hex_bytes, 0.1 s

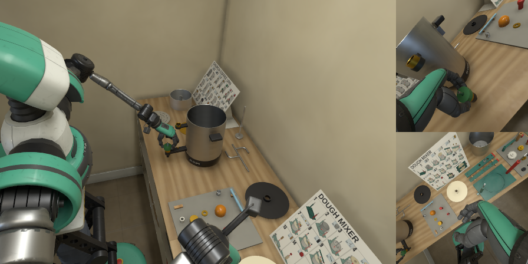R 71 566 312, -19 61 77, 62 68 -39, 30, tips 15 24 125, 24 69 125, 6 69 125, -10 40 66, -22 39 60. L -97 920 985, -1 100 0, -100 -1 -1, 33, tips 15 -21 124, 24 -69 126, 6 -69 125, -10 -41 57, -21 -40 52. Base. Camera 1034, 4 64 77, 100 -6 0

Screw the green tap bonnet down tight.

800800800800800800B0E8008008008008008008008008008008008008008008008047FD7FF80580D907D088008008008008008008008008008008008007FB7F47F7800800800
